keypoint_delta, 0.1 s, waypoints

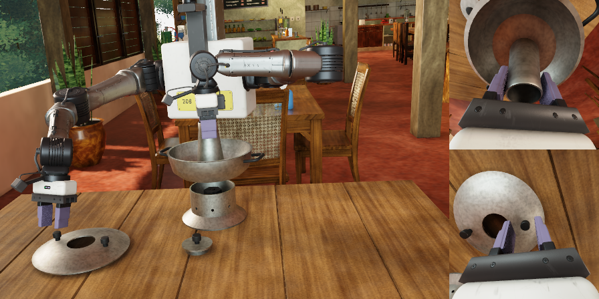R -453 450 1031, -11 95 -29, -94 0 34, 38. L -62 279 1174, 0 100 0, -10 0 99, 56. Base. Camera 526, -2 27 96, 100 7 0

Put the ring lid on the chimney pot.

R500510500 L500510500501500490499500510 B500500500
